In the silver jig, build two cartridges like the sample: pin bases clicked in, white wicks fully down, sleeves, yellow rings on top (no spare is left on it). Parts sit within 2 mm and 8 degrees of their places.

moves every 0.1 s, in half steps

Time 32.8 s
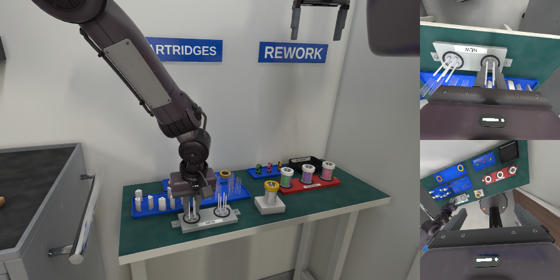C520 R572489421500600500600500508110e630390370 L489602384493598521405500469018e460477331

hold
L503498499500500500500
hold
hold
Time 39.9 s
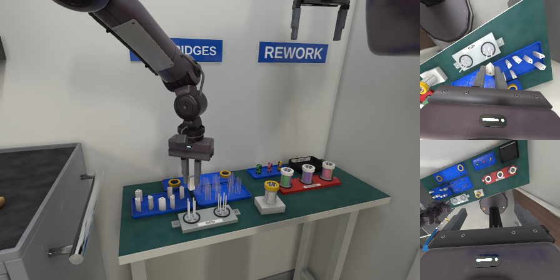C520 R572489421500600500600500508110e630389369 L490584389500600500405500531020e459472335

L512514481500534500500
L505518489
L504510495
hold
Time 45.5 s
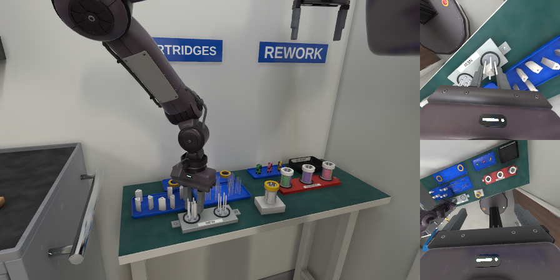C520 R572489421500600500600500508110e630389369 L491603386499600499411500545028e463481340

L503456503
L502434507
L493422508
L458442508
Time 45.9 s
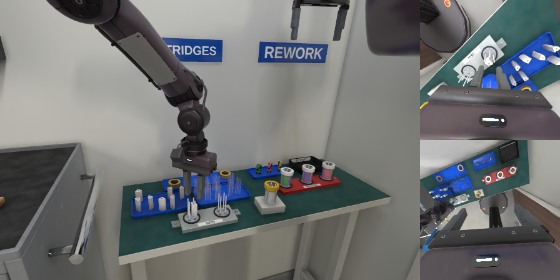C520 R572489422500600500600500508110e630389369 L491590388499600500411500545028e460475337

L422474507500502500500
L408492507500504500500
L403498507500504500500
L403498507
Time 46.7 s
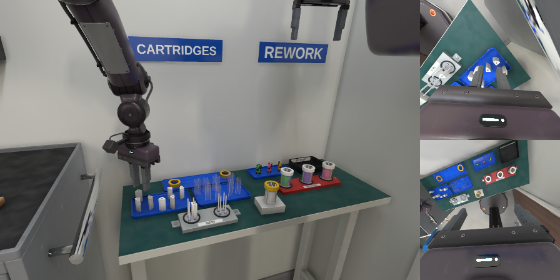C520 R572489421500600500600500508110e630389369 L452590391500600500413500549028e459471335

L479542502
L492532498e509518524
L499518497e505510516
L503506499
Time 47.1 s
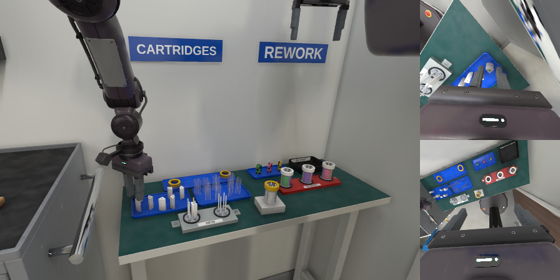C520 R572489422500600500600500508110e630389369 L449597392500600500413500550028e460475339

hold
hold
hold
hold
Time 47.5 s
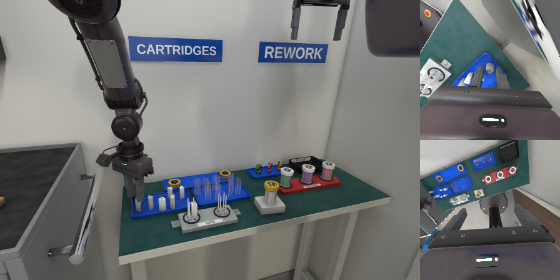C520 R572489421500600500600500508110e630390369 L449598392500600500413500550028e460476339

L502516501
L502534501
L504534499
L503522499
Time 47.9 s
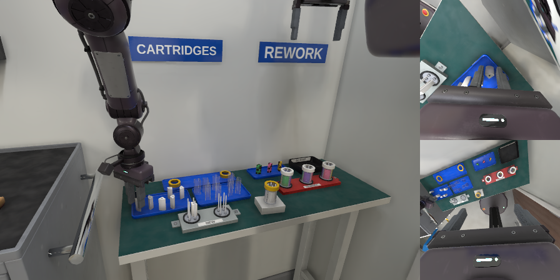C520 R572489422500600500600500508110e630390369 L449604392500600500413500550028e462480341

L503510497
hold
hold
L503498499500500500497
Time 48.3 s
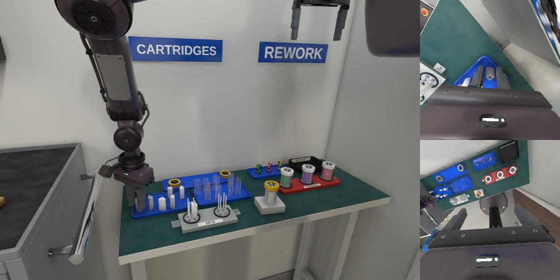C520 R572489421500600500600500508110e630390369 L449605392500600500413500550028e463481342

L503498499
hold
hold
L501496498502500501496
L501496498502500501497
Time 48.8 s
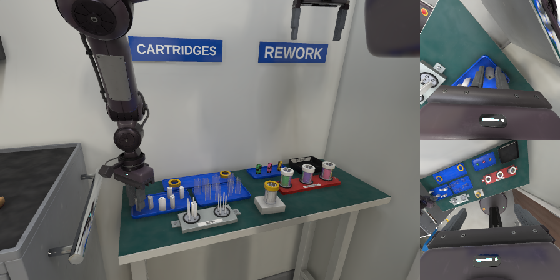C520 R572489422500600500600500508110e630390369 L449605392500600500413500550024e463481342

hold
L504498499500500500497
hold
hold
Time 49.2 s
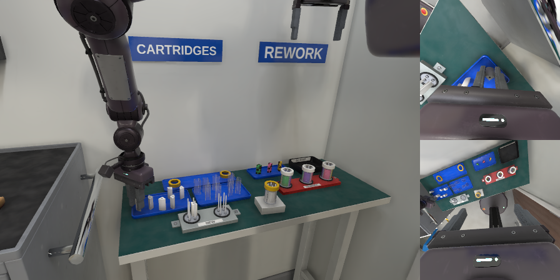C520 R572489421500600500600500508110e630390369 L449605392500600500413500550020e463481342

hold
hold
L501478496
L503452497
L505424497
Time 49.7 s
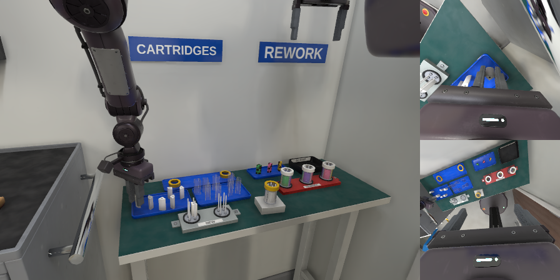C520 R572489422500600500600500508110e630390369 L449600392500600500413500550020e461477339

L514408496
L541418483500498500500
L571442474498496499500
L592470468498496499500
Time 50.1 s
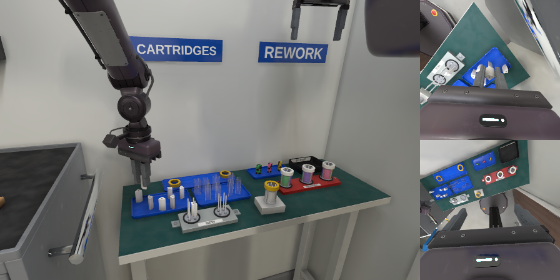C520 R572489421500600500600500508110e630390369 L458584389500600500412500548020e457467331

L601492467500496500500
L601500465500496500500
L595500465500496500500
L580504471500496500500
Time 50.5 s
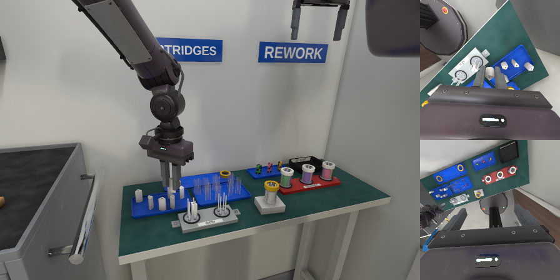C520 R572489422500600500600500508110e630390369 L479583382499600500411499546020e457465328

L563512478500496500500
L538516487
L517518493
L505512497
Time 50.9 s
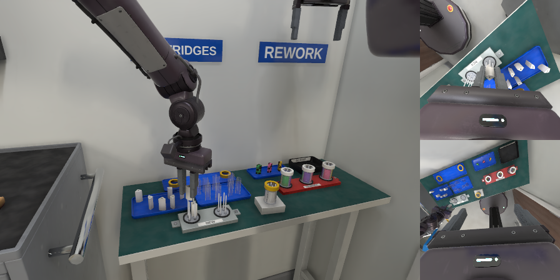C520 R572489421500600500600500508110e630390369 L488586379499600500410499544020e457469330

hold
hold
hold
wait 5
L501500498
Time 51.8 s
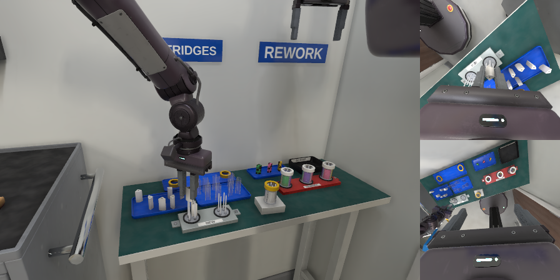C520 R572489422500600500600500508110e630390369 L488587379500600500410500544020e457469330

L501502498
L503504499
L503506499
L503508499
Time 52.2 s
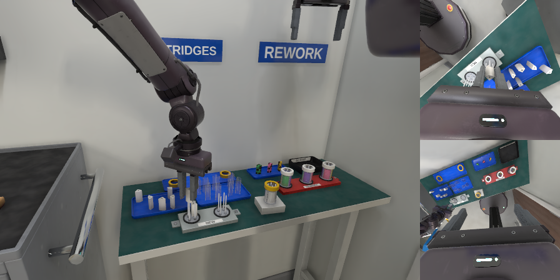C520 R572489421500600500600500508110e630390369 L488588379500600500410499544020e458470331

L501510496
L503510499
L503508499
L503508499
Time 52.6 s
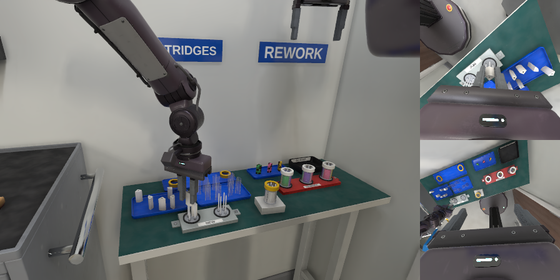C520 R572489422500600500600500508110e630390369 L488590379499600500410499544020e458471331

L503508499
L503508499
L503510499e503504511
L503510499
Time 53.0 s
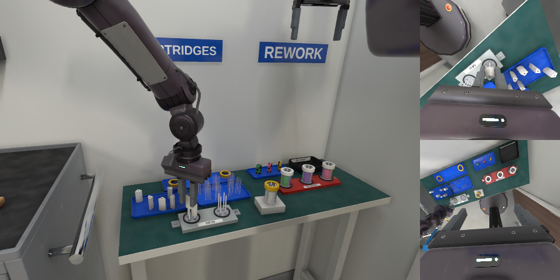C520 R572489421500600500600500508110e630389369 L488593379499600500410499544020e458472332

L503508499
L503508499
L503510499
L503510499
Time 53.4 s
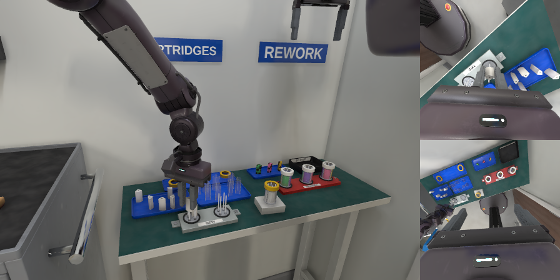C520 R572489421500600500600500508110e630389369 L488595379499600500410499544020e459473333

L503510499
L503508499
L503508499
L503510499
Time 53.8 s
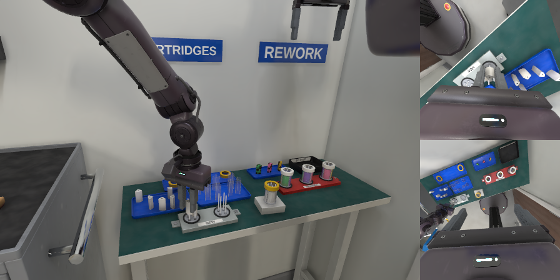C520 R572489421500600500600500508110e630389369 L488597379499600500410499544020e459474334

L503510499
L503510499
L503508499
L503508499
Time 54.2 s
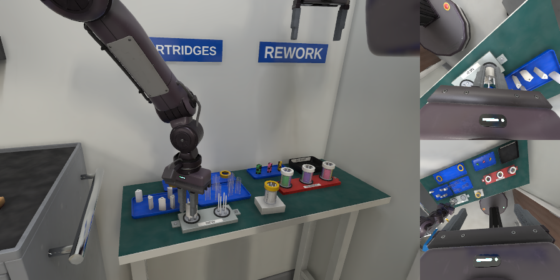C520 R572489421500600500600500508110e630389369 L488600379500600500410499544020e460476335

L503510499
L503510499
L503508499
L503506499
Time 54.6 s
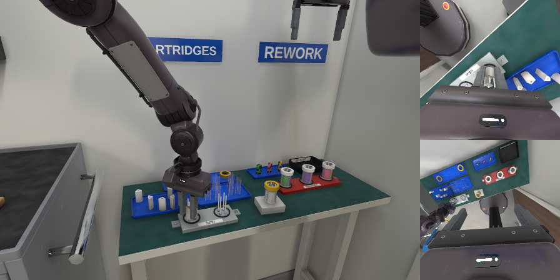C520 R572489421500600500600500508110e630389369 L488602379499600500410499544020e460477335

hold
hold
L503498499
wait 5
L503498499500500500507
hold
hold
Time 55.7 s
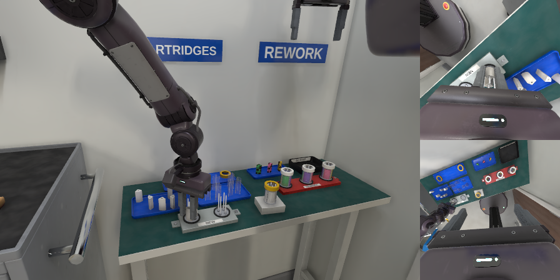C520 R572489421500600500600500508110e630389369 L488602379500600500410500544024e460477335

hold
hold
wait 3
L499498496
hold
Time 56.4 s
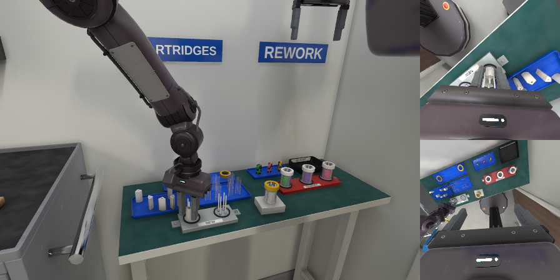C520 R572489422500600500600500508110e630389369 L488602379500600500410500544027e460477335

hold
hold
L501478496
L499452496
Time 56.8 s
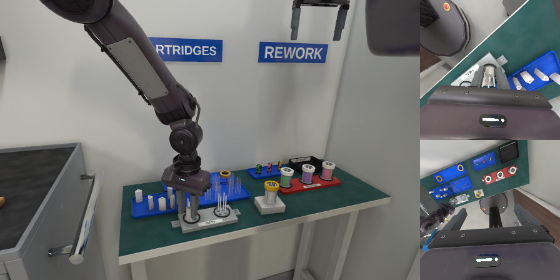C520 R572489422500600500600500508110e630389369 L487599378500600500410500544027e460476335

L493430496500502500500
L482424498500508500500
L453448515500530500500
L427478538500550500500
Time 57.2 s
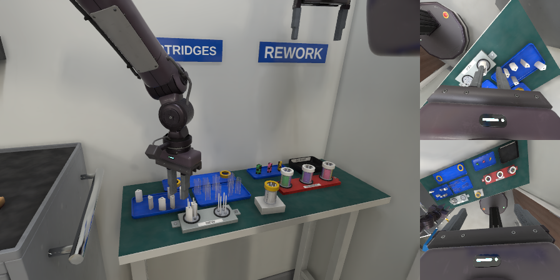C520 R572489421500600500600500508110e630389369 L479586381499600500419499558027e457467329

L414496548498560499500
L413502550499562497500
L419510546501560498500
L431520539502556501500
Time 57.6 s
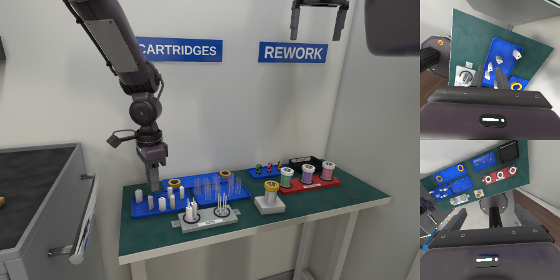C520 R572489422500600500600500508110e630389369 L460588392501600500453501588027e458470334

L455534524501536503500
L476544511
L492536504
L501522498
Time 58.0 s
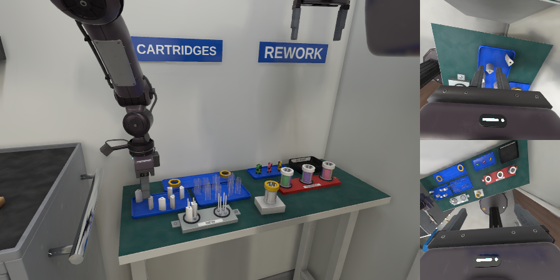C520 R572489422500600500600500508110e630389369 L455597395500600500462500593027e461476340

L501510498
hold
hold
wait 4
L504496499
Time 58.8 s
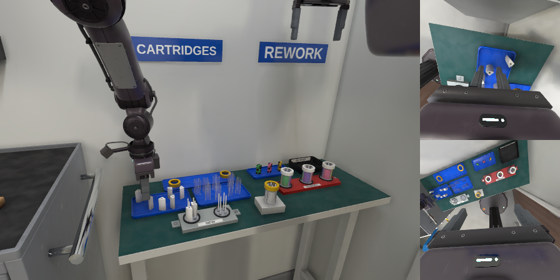C520 R572489422500600500600500508110e630389369 L455598395500600500462500593027e461477340

hold
hold
hold
L503518499
L504534499
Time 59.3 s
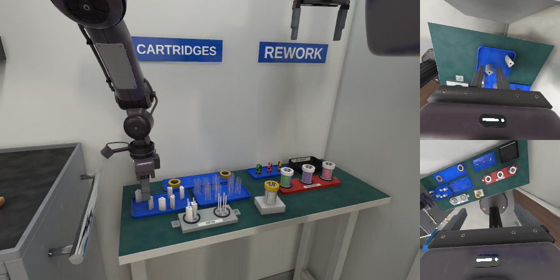C520 R572489421500600500600500508110e630389369 L455599395500600500462500593027e461478341

L505534497
L503524499
L503510499
hold
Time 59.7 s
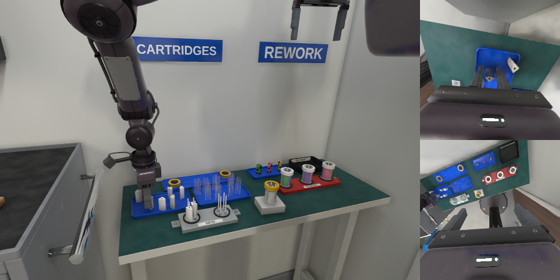C520 R572489422500600500600500508110e630389369 L456605395500600500462500593027e463481343

hold
hold
hold
hold
L501498498
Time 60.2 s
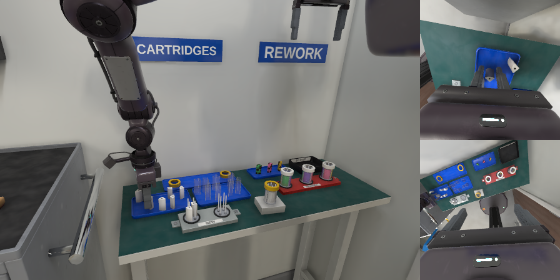C520 R572489422500600500600500508110e630389369 L456605395500600500462500593027e463481343

L501498498500500500497
hold
hold
L503498497500500500496
hold
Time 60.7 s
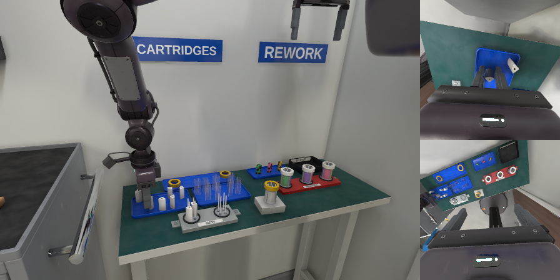C520 R572489421500600500600500508110e630389369 L455605395500600500462500593023e463481343

L503498499500500500497
hold
L501498498500500500497
hold
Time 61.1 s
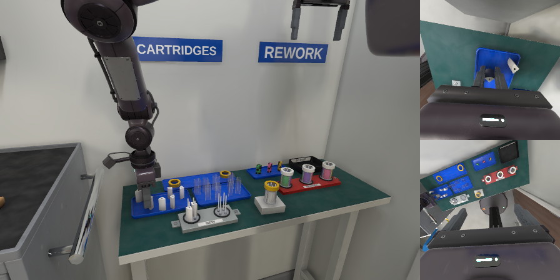C520 R572489421500600500600500508110e630389369 L455605395500600500462501593020e463482343

hold
hold
hold
L503476499
L505452497
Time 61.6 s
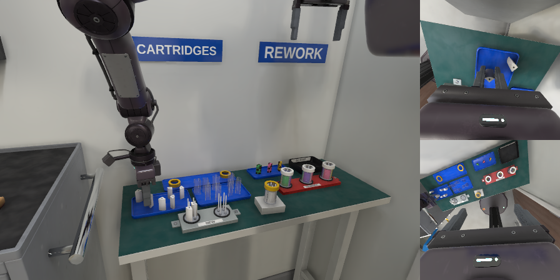C520 R572489422500600500600500508110e630389369 L455602395500600500462500593020e463480342

L508430494
L517416493500504500500
L529426488500516500500
L543448484500532500500
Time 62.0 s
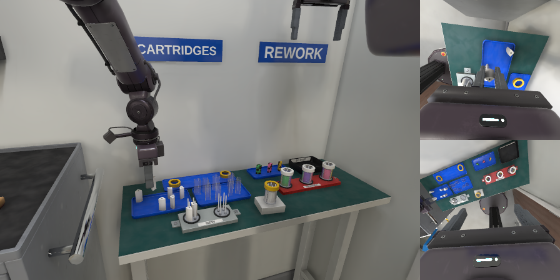C520 R572489421500600500600500508110e630389369 L460586393500600500470500596020e458471335

L554466481500550500500
L563478478500560500500
L571490474500564500500
L575498473500566500500
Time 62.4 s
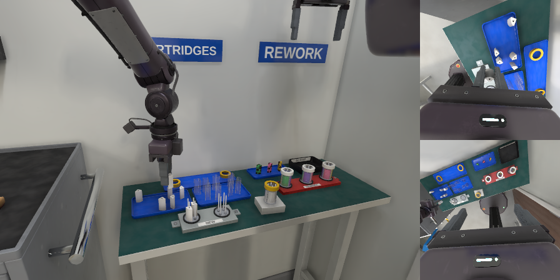C520 R572489422500600500600500508110e630389369 L474583388500600500516500599020e457467332

L571504474500560500500e501502509
L559510479500550500500
L537516489500528500500
L518520491
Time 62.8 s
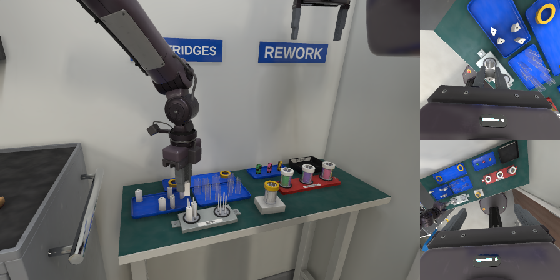C520 R572489421500600500600500508110e630389369 L485586385500600500545500589020e458468334

L503512497500500500500
hold
hold
hold
